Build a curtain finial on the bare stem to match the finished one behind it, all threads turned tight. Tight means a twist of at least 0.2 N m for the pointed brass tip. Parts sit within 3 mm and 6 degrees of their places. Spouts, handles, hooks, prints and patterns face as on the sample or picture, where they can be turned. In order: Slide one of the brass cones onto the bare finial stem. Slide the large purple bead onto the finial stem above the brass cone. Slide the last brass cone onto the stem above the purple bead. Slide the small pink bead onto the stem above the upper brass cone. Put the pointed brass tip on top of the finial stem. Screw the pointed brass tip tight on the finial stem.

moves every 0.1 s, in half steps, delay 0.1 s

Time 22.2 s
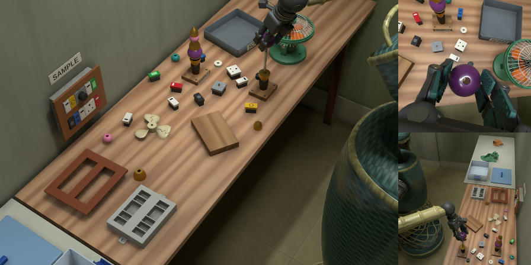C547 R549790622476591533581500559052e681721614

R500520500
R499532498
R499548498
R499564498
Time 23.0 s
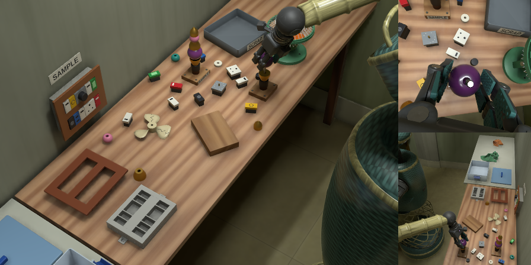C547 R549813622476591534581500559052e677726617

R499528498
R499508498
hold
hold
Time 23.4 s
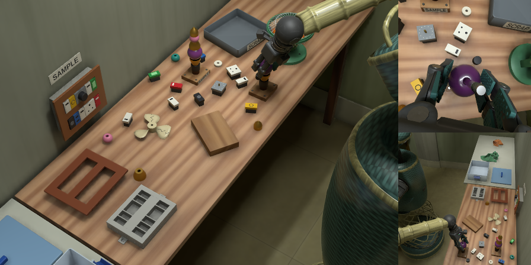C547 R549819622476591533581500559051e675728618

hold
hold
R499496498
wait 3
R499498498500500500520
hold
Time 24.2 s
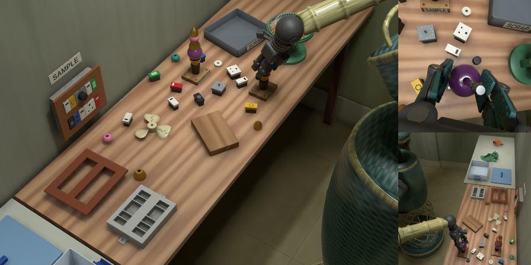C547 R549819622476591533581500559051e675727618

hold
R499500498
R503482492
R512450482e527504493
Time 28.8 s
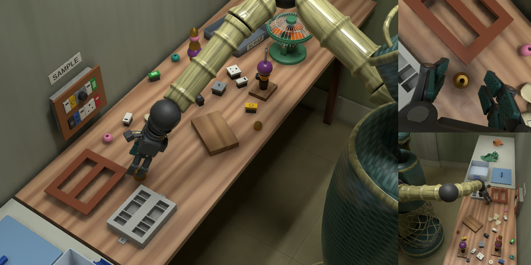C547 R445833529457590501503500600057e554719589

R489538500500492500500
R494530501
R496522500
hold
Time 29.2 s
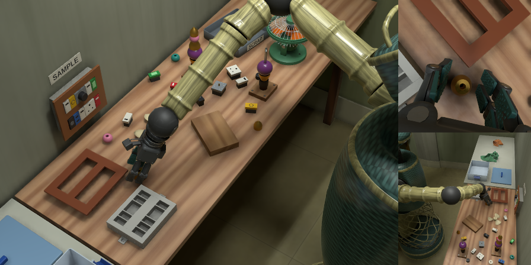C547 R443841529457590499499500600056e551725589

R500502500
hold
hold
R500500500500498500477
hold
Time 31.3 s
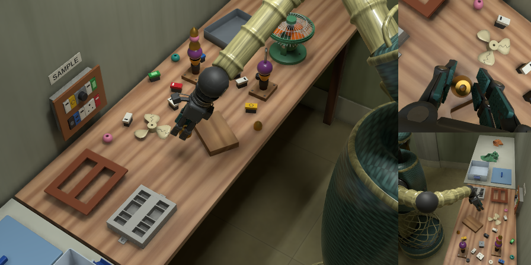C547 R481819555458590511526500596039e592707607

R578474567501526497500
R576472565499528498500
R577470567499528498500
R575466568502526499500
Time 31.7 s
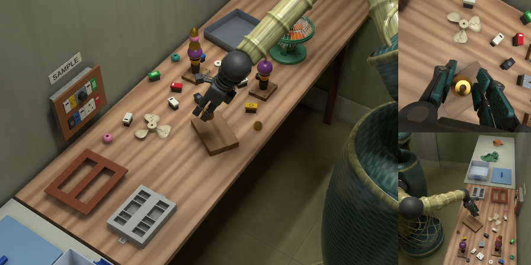C547 R499814570461590519545501589039e613705612

R574466566502526499500
R574464566499526498500e601508511
R575464568499526498500
R573464569502524499500
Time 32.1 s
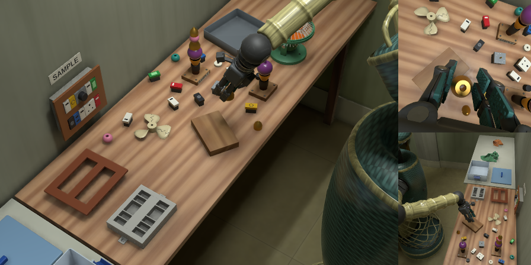C547 R515806584465590526561501579039e635705615

R570462568502524499500
R570460568501522497500
R570460568501520497500
R569460570500518500500
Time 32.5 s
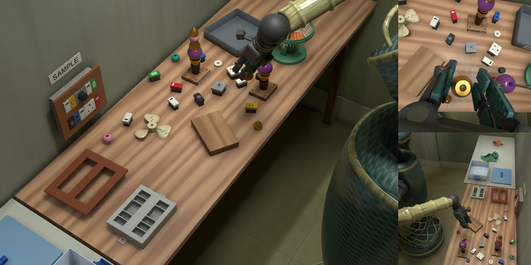C547 R531798599470590532574500567039e658709615

R564460568502516499500e591544498
R554464560
R540472548501504497500
R521484528
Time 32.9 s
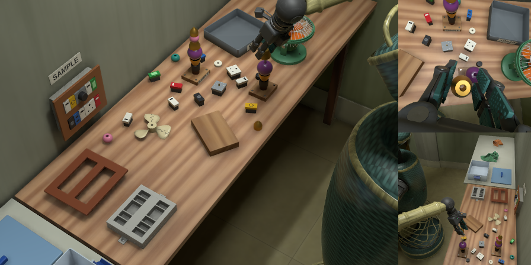C547 R545790613474590535580500560039e677718614

hold
hold
hold
hold
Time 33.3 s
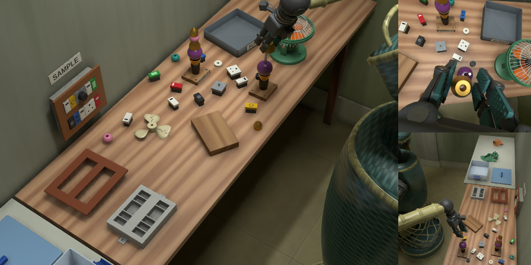C547 R548788617475590535581500559039e681720614

hold
R499496498
hold
hold
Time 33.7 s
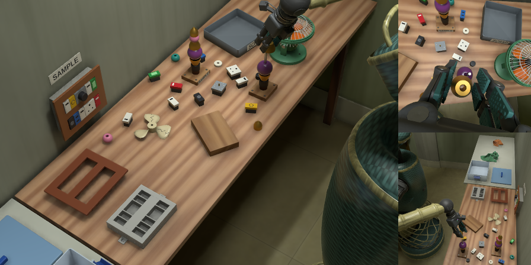C547 R548788617475590535581500559039e681720614

hold
R498498510
R495500524
R494506531
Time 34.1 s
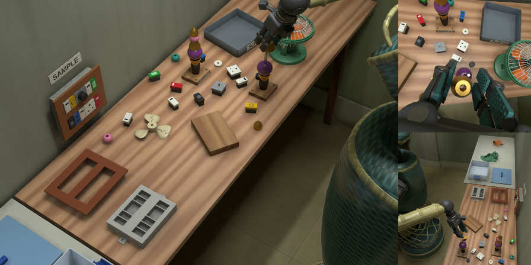C547 R548788619475590535581500559039e681720614

R495510528
R497514519
R498514510
R499516503
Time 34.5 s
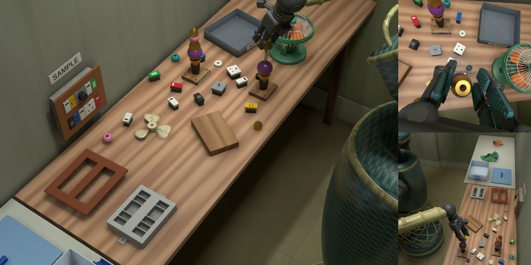C547 R547791624475590535581500559039e680721615

R499518498
R499528498
R499540498
R499552498
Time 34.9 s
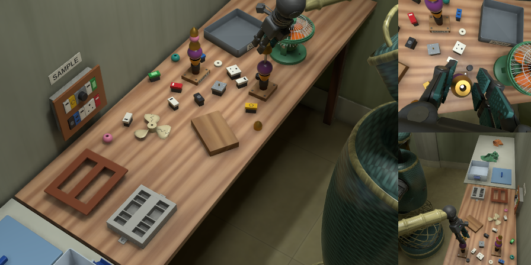C547 R547797625475590535581500559039e679722615

R499556498
R501544497
R501524497
R501508497
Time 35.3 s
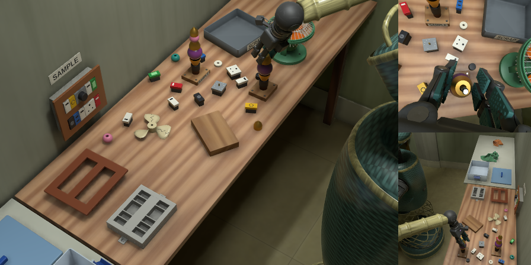C547 R547808625475590535581500559039e677725617

hold
hold
R499498498500500500519
hold
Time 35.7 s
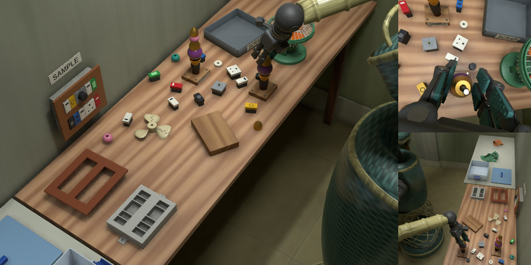C547 R547808624475590535581500559039e677725617

hold
R499500498
R501494497
R509464485
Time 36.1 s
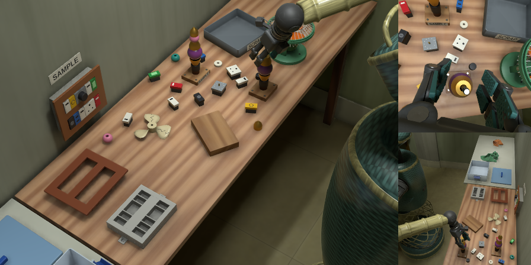C547 R547808624475590535581500559058e677725617

R516432471
R505416456
R484418448500500500500
R450438443500496500500
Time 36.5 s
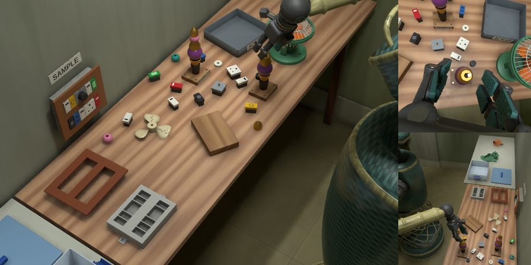C547 R548794617474590535581500559058e681722615

R423460442500492500500e413426494
R407486444500490500500e392434496
R398504450500488500500e386446497
R397512457500486500500
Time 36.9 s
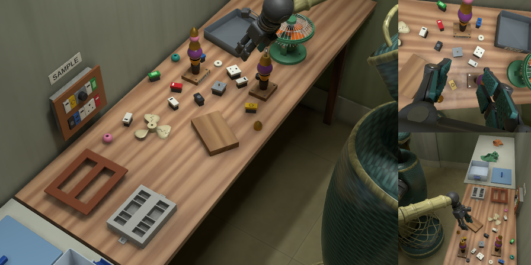C547 R531787605472590534577500564058e664707613

R398518459500484500500
R396520460499482503500
R394522460499482503500
R397524462501482502500
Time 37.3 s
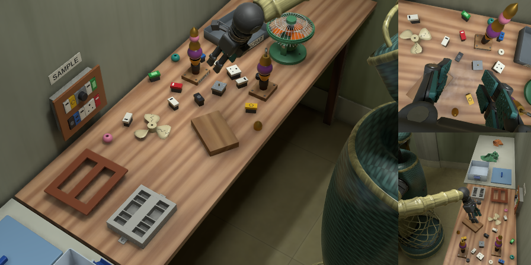C547 R508791597469590530569500572058e638699612

R397524462501482502500
R397522462502482504500
R397524462502482504500
R397526462499482503500
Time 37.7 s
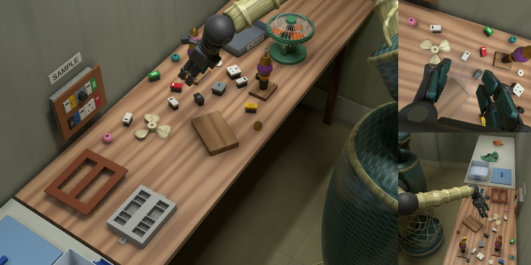C547 R485796588464590527559499581058e614698609

R396526464499480503500e409528486
R397526463501480502500e410532484
R397528463501482502500
R397530463502484504500
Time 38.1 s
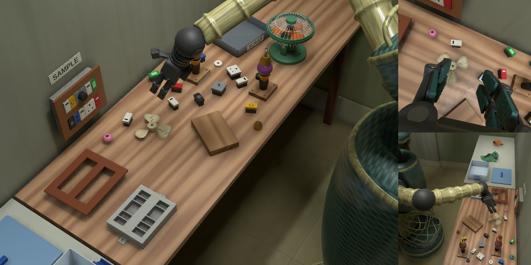C547 R462802580461590521547500588058e593703605

R398532465502484504500
R401534466499484503500
R401538466499486503500
R402544468501486502500
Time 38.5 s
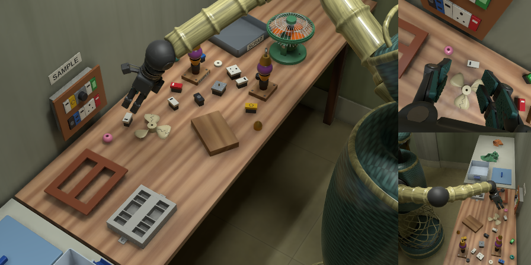C547 R440809573458589516536500593058e573711599

R407552470501488502500
R417566479502492504500
R434578487
R455582497
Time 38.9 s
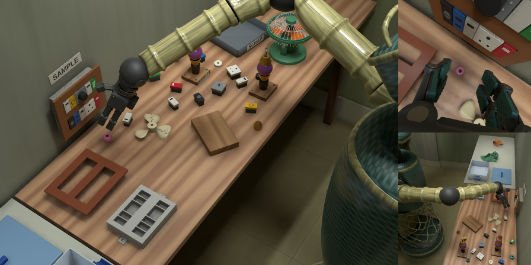C547 R421822567457589513529500596058e555724591

R476572504
R490542507
R498514505
hold
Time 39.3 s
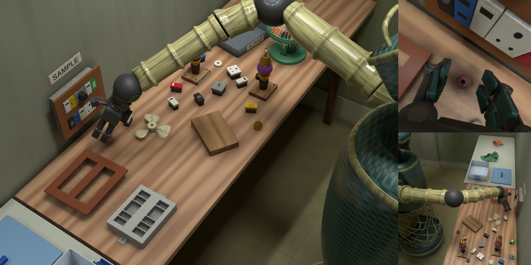C547 R415834567456589513529500596058e547734588

hold
hold
hold
R496518502
R491536504
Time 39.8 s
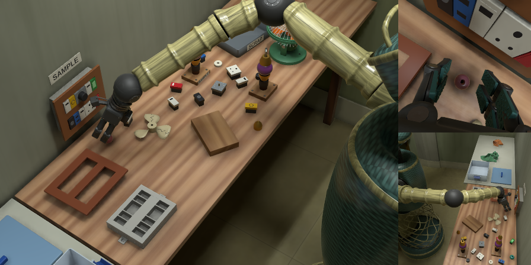C547 R416834567456589514529500596058e547734588

R491538504
R494524502
R498510501500500500500
hold
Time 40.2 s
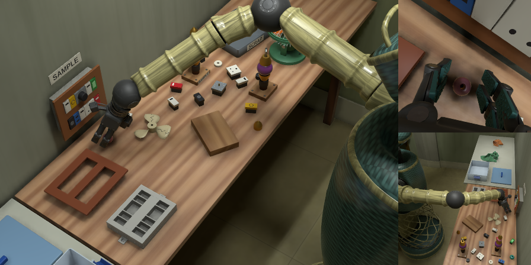C547 R414841568456589514529500596058e545738587

R500500500
hold
R500498500500500500468
hold
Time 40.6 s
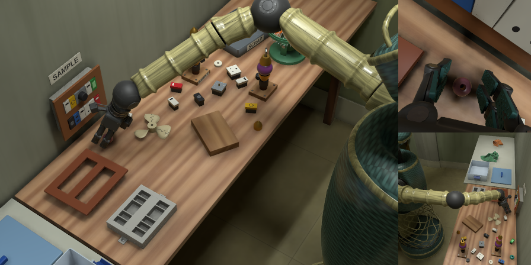C547 R414842568456589514529500596058e545739587

hold
hold
hold
hold
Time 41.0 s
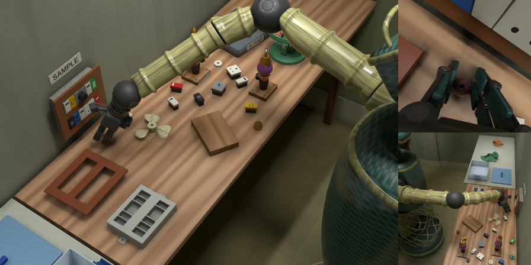C547 R414842568456589513529500596032e545739587

R502494499
R504466500
R513436499
R538422497
R563428495500502500500
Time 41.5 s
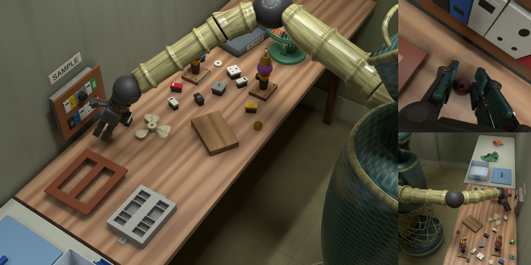C547 R415834568456589514529500596032e547734588

R584448492499506498500
R595468488499510498500
R601486487499512498500
R605498492499512498500
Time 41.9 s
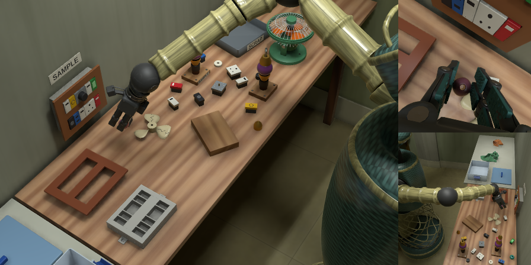C547 R432823566456588515533500594032e560720594

R605506501499514498500
R603506508499516498500
R603506517499516498500
R602502526499516498500
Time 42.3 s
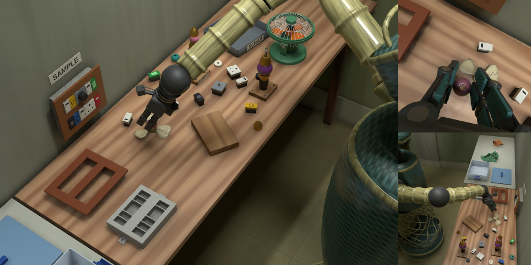C547 R455823566458588520543500590032e574711599

R599498538499516498500
R595490544501516497500
R591486550501516497500
R586480554499516498500
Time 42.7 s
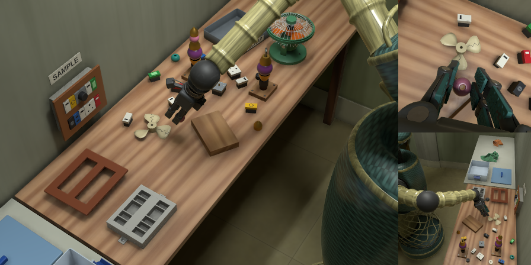C547 R477822573461589524553500585032e591707606

R582476560500518500500
R579472564500518500500
R578468565501518497500e599496523
R574464566501516497500e597498517
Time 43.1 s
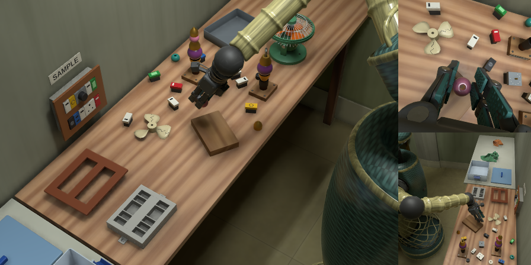C547 R496816586463588529563501577032e612704612

R571462570501516497500
R569460570499516498500
R568458569500516500500
R567454569502514499500
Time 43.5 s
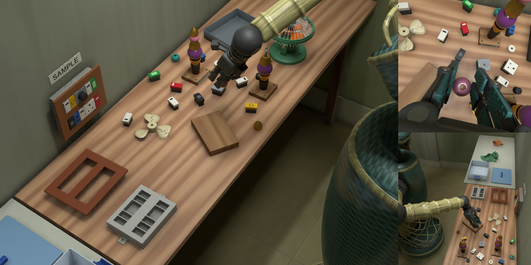C547 R512808600468589533572500570032e634704615

R563454571501514497500
R561452572499514498500
R561450572502512499500
R560450568502508499500
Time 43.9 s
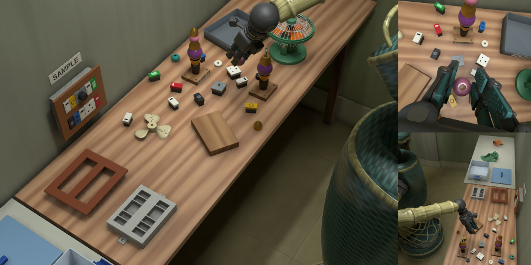C547 R526798615471589536579501562032e655706615

R552456556e573528497
R540464542e556526498
R521480524
hold
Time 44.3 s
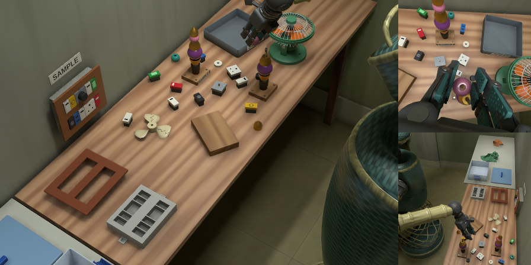C547 R538788627472589537580500559032e671712614

R500498500
R500498500500502500500
hold
hold
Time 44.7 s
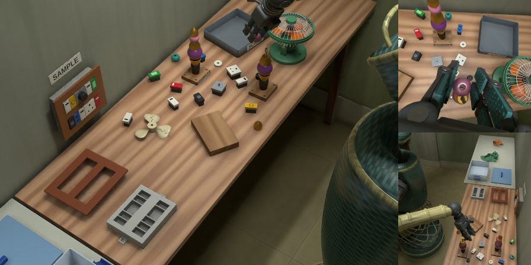C547 R539787629473589537581500559032e672713614

R513500490
R528500484
R537504484
R532512484
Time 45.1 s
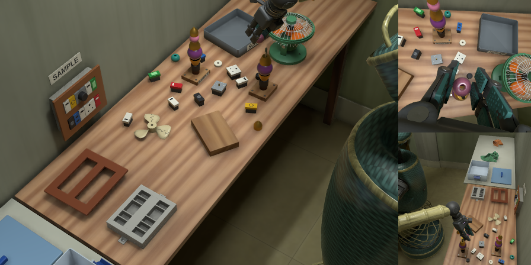C547 R542787627473589538581500559032e676714613

R519516490
R510518493
R505518496
R501520497
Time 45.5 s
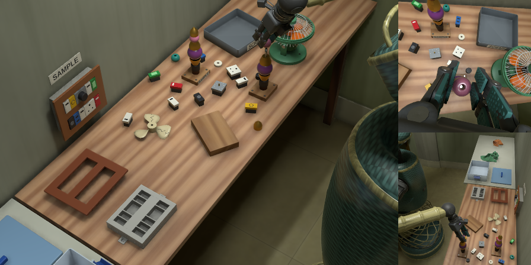C547 R547791625473589537581500559032e681719613

R499530498
R499540498
R500534500
R500522500
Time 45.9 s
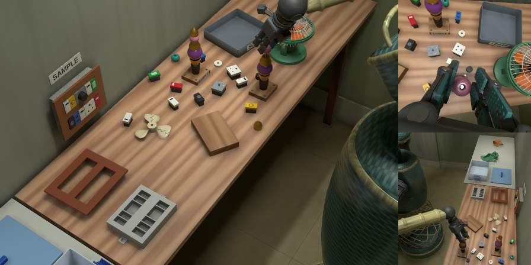C547 R547797624473589537581500559032e679720614

R499510498
hold
hold
R499498498500500500520
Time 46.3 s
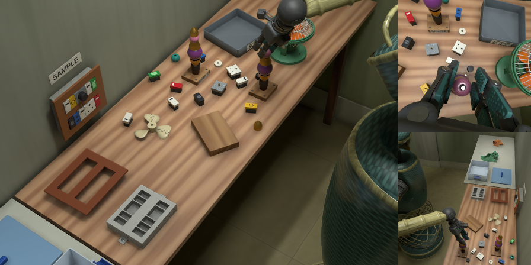C547 R547801625473589537581500559032e679721615

hold
hold
R500500500
R501496497
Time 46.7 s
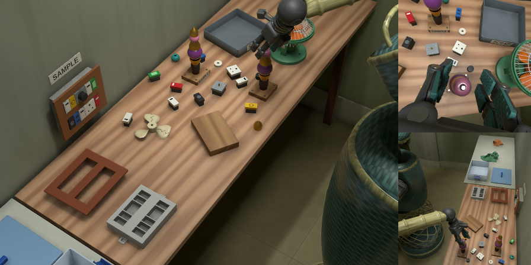C547 R547800624473589537581500559052e679721615

R510470487
R516444471500498500500
R517440449498486496500
R511456430495470493500
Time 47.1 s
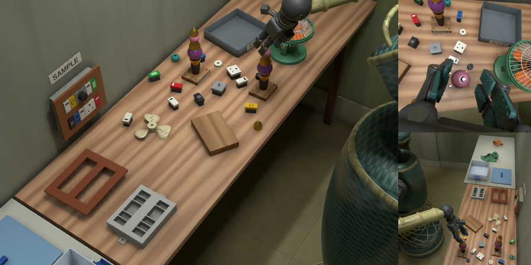C547 R549793620472589537580500560052e682721613

R501480426492454491500
R494504431491442489500
R491520439490436487500e494514507
R489528444492434486500e482508510
